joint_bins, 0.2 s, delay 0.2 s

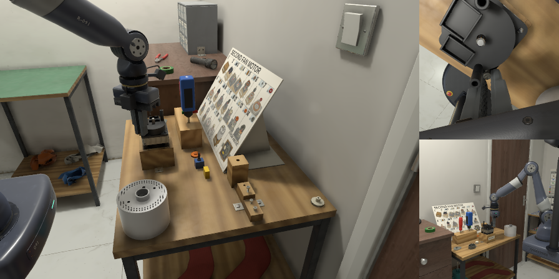R joints -32 28 97 1 56 -22, 399 213 128, -1 1 -100, 81 -59 -1, 8. Torso joints 476. Base. Camera 435 -463 468, 20 85 -50, 97 -23 -1

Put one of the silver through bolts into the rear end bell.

128 129 128 128 127 128 0 128 128 128 128
